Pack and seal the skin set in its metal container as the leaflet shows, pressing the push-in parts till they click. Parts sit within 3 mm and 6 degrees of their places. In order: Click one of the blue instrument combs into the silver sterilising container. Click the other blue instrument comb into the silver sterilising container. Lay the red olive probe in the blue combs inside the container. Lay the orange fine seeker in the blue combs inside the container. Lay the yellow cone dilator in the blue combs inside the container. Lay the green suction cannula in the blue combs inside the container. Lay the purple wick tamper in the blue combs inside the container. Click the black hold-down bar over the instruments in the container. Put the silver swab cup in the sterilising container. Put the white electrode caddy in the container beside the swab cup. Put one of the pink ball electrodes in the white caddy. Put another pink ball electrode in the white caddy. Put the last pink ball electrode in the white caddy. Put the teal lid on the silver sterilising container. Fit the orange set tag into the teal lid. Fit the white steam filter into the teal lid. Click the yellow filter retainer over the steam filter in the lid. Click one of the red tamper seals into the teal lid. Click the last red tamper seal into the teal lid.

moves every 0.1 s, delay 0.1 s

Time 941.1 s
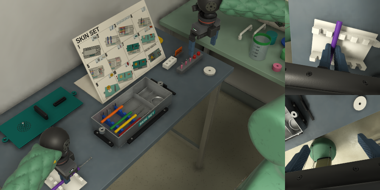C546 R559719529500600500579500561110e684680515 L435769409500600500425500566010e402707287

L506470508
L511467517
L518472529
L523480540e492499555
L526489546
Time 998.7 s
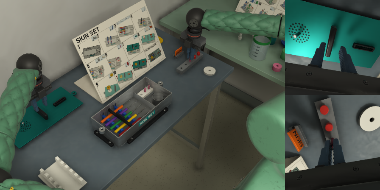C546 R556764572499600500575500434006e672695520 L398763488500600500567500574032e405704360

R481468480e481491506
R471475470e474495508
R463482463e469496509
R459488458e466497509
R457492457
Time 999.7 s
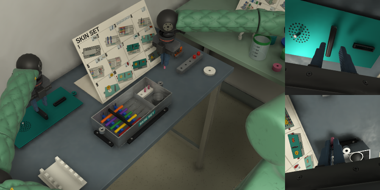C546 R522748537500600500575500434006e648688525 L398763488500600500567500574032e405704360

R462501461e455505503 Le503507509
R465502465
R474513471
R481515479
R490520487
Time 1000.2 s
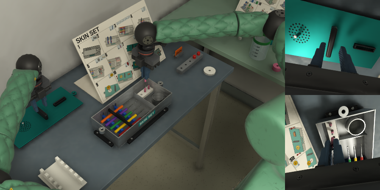C546 R502749518500600500575500433006e628688526 L398763487500600500567500574032e405704360

R497517495
R500509499
hold
R501499499
R501499499
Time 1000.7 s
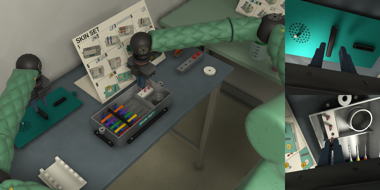C546 R499757514500600500575500434006e625692526 L398763487500600500567500574032e405704360

hold
hold
R502499500
R503499500
hold
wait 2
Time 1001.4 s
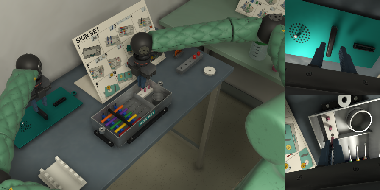C546 R499757514500600500575500434006e625692526 L398763487500600500567500574032e405704360

R500504499e493502500
R500509499
R501511499
R501511499
R501510499
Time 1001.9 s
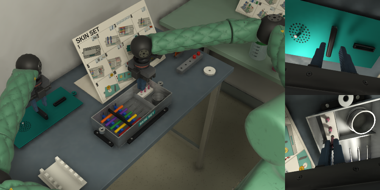C546 R499761514500600500575500434006e625693526 L398763487500600500567500574032e405705360

R501509499
R501508499
R501508499
R501507499
R501505499
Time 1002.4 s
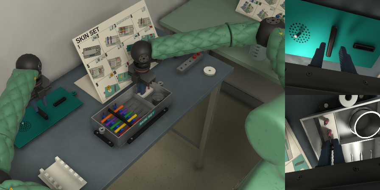C546 R499767514500600500575500434006e625696526 L398763487500600500567500574032e405705360

hold
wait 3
R501500500500500500510
hold
hold
hold
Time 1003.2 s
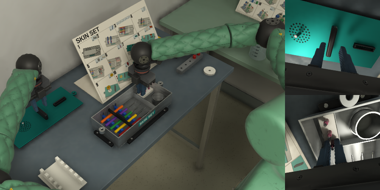C546 R499768514500600500575500434016e624697526 L398763487500600500567500574032e405705360

hold
hold
hold
R501487499 L499503498
R501475500 L497508498500499500500
R503466504e498486501 L498510498
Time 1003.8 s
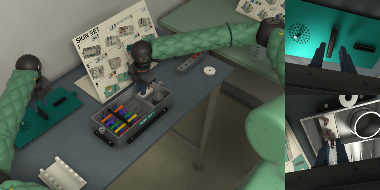C546 R499765514500600500575500434016e625697526 L398764487500600500567500574032e405705360

R507463511500500500504 L500511499
R516468525 L501511499
R525477540 L501511499
R531488550e522499500 L501508500
R532495553e521500499 L501504500500500500468
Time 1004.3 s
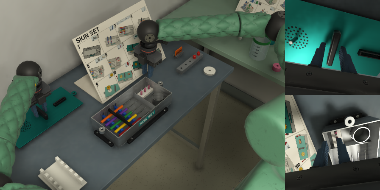C546 R507750528500600500575500434020e632690526 L397771487500600500566500575032e405708360

R533499554e518503499
R534500555500499500500e516506499 Le503505509
R532497554e511502499
R533499554e509505499 L501498499
R533498555501500500500e504504500
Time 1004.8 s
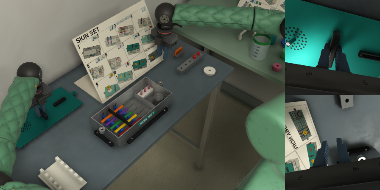C546 R524750558500600499575500434020e646689525 L397772487500600500566500575014e405708360

R532500553e502505501 Le504506509
R530503550e496505501
R527508544
R521514534
R515520525
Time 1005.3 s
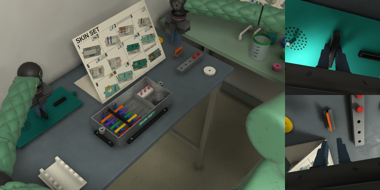C546 R540753585500600499575500434020e652690525 L397772487500600500566500575014e405708360

R508520513
R503519504
R500510499
R500502498
hold
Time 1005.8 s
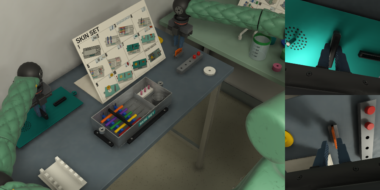C546 R543763591500600500575500434020e652695525 L397772487500600500566500575014e405708360

R500498498
hold
hold
R499497498
R498497497 L499496498
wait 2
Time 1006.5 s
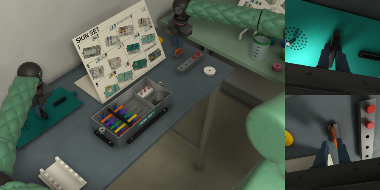C546 R543763591500600500575500434020e652695525 L397772487500600500566500575014e405708360

hold
L501485499
L501472499
L500460498
L500453498
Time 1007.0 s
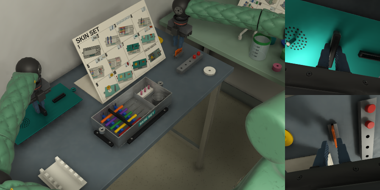C546 R542763591500600500575500434020e652695525 L397765487500600500566500575014e405705359

L500450499
L500452499
L500453499
L500452499
L500453498
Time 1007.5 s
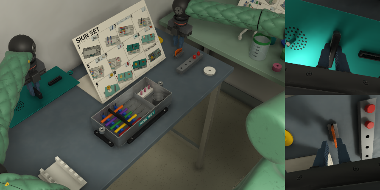C546 R543763591500600500575500434020e652695525 L397740487500600500566500575014e405695359

L500452498
L500451498
L501452499
L503452499
L508453499
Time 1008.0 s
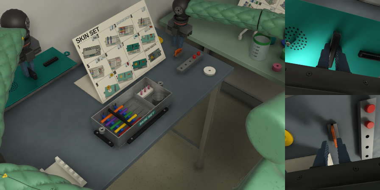C546 R543763590500600500575500434020e652695525 L397715487500600500566500575014e405684361

L519457499
L531463499e507479511
L542477499e507478509
Re486501501 L549488500e507487512
L553500500e506499515
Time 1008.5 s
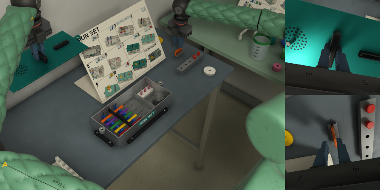C546 R543763590500600500575500434020e652695525 L413698487500600500566500575014e407672363

L554505501
L552508500
L553508500
L554508500
L554507500
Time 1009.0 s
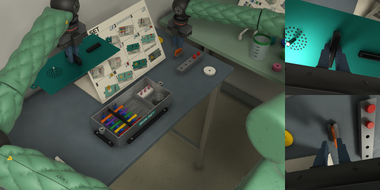C546 R542763591500600500575500434020e652694525 L442702489500600500566500575014e409672367

L554507499
L553507500e511505525
L554509500e512505526
L551510500e513506527
L546517500e512510525
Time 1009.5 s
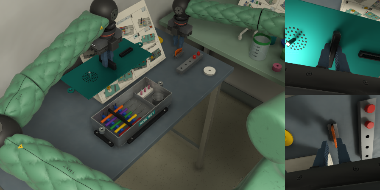C546 R543763591500600500575500434020e652694525 L471707489500600500566500575014e413673377

L542524500e511513523
L532532499
L523537499
L513539498
L507539498
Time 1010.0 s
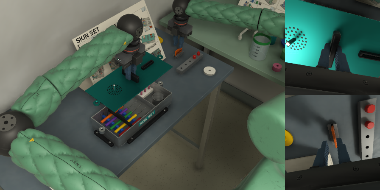C546 R543763591500600500575500434020e652694525 L490725490500600500566500575014e417680386

L503534498
L501531498
L500528499
L500528499
L500525499
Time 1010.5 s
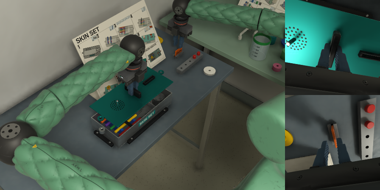C546 R543763590500600500575500434020e652694525 L491744490500600500566500575014e417690387

L499520498
L499510498
L500502498
hold
hold
L501501498e503501505
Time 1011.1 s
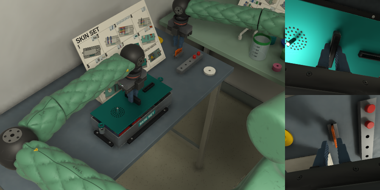C546 R543763590500600500575500434020e652694525 L491753490500600500566500575014e417696387

L501505498
L500507499
L500505499
L500505498
L500503498
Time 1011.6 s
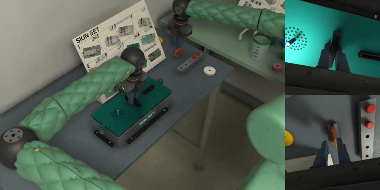C546 R543763591500600500575500434020e652695525 L491756490500600500566500575014e417696387

L500502499
L500502499
L500501499
hold
hold
L500499498
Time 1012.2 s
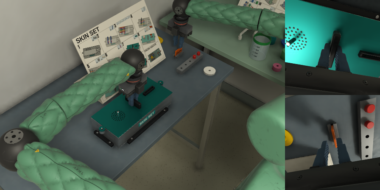C546 R543763590500600500575500434020e652695525 L491758490500600500566500575014e417697387

L500499498500500500512
L500498498
hold
hold
hold
hold
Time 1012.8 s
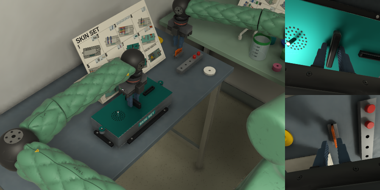C546 R543763591500600500575500434020e652695525 L491758490500600500566500575026e417697387

hold
L500499499
hold
L500499499
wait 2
R502502497 L500488498
R504507496 L499477498
R504509496 L496469494
R501508498 L491467488
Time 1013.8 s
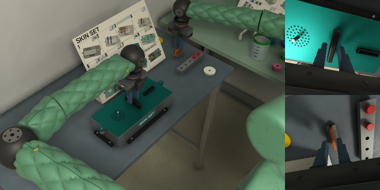C546 R544765590500600500575500434020e653696525 L491752490500600500566500575026e417695387

R500508498 L480470476
R500509498 L470477465
R500507498 L462487457
R499503499500500500480 L460492454e479499451
R500500499 L460496454e482500451
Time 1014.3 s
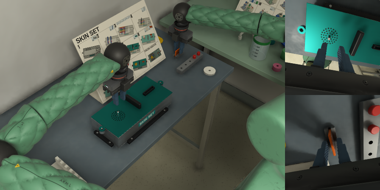C546 R544770590500600500575500434020e653698524 L476740474500600500566500575026e409690370

L460497454e483502447
Re489501502 L460498454
R500498499 L459497453
L458497453
L459499453
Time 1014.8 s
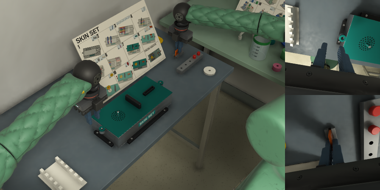C546 R544770590500600500575500434004e653698525 L455739449500600500567500575026e399689338

L459498454
L459498454e499501445
L462498456
L464497458
L474498469
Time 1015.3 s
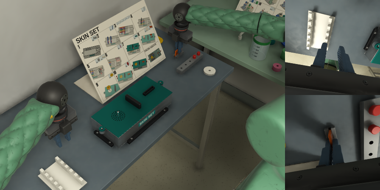C546 R544770590500600500575500434004e652698525 L433739424500600500566500575026e398690305

L483498480
L491499490
hold
hold
hold
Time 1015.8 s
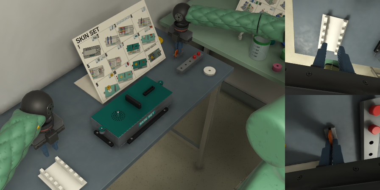C546 R544770590500600500575500434004e652698525 L426739417500600500566500575026e400691293

hold
hold
R501498499
R502498500 L502499499
hold
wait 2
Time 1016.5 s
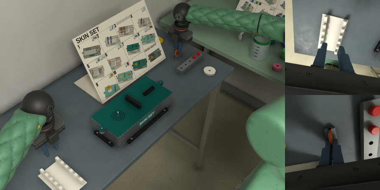C546 R544770590500600500575500434004e652698525 L426739417500600500566500575026e400691293

R500488498
R499477496
R495468486
R490466474 L501498499
R483468462
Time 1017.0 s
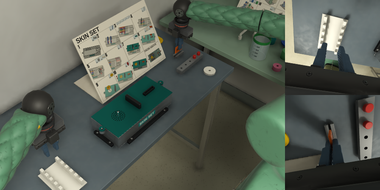C546 R543763587500600500575500434004e653695524 L426739417500600500566500575026e400691293

R479475453e492491501
R476481448e488491502
R475483446
R476486445
R476484445
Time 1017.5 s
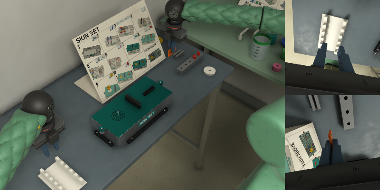C546 R532750563500600500575500434004e653690524 L426739417500600500566500575026e400691293

R476485445e480495503
R475485444e476492503
R475485444500501500500 Le499498506
R476487446
R477489447
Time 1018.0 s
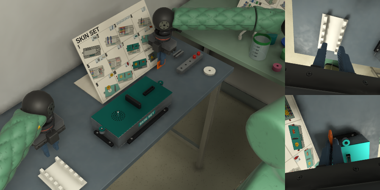C546 R518743533500600500575500434004e645686525 L426739417500600500566500575026e400691293

R480496452
R483504460
R487513469
R494518483
R499518493
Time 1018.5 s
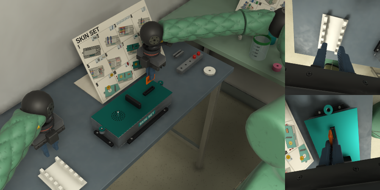C546 R507743509500600500575500434004e633686526 L426739417500600500566500575026e400690293

R502511498
hold
R501498500
hold
hold
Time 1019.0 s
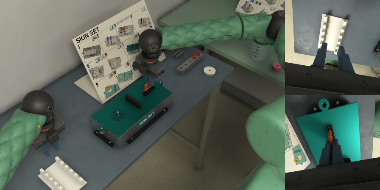C546 R507749507500600500575500434004e632689526 L426739417500600500566500575026e400690293

hold
R502499501
hold
hold
R502499500
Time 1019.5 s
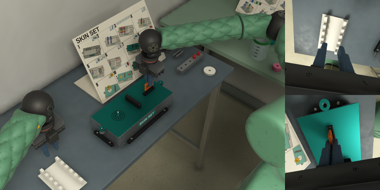C546 R507749508500600500575500434004e632689526 L426739417500600500566500575026e400690293

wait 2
R501502500 L501498500
R500507500
R500510500
R501510500
R502507499
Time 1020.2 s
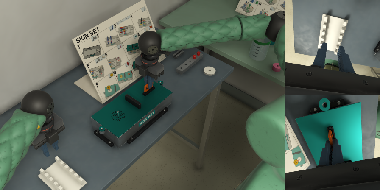C546 R506752508500600500575500434004e632690527 L426739417500600500566500575026e400690293

R502506500
R501502500
hold
hold
R501499500500500500511
